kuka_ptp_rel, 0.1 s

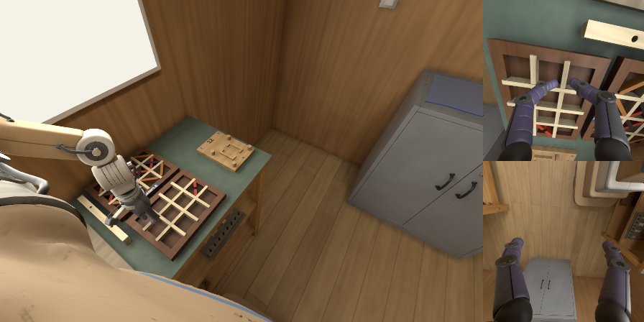R joints -15 133 18 136 -56 26 67, 263 -374 343, 0 0 -100, 0 100 0, 126, tips 0 -74 146, 0 74 147. L joints 19 81 -61 113 -52 -22 30, 193 457 57, 1 -2 -100, -16 99 -2, 17, tips 0 17 146, 0 -17 147. Torso joints 626. Base. Head 31 49. Camera 81 42 692, 56 34 -75, 52 -85 0

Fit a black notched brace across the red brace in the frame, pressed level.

L: PTP_REL {A1 -2.91, A2 3.18, A3 -2.08, A4 1.91, A5 5.50, A6 -0.05, A7 -5.33}
L: GRIP(17.3)
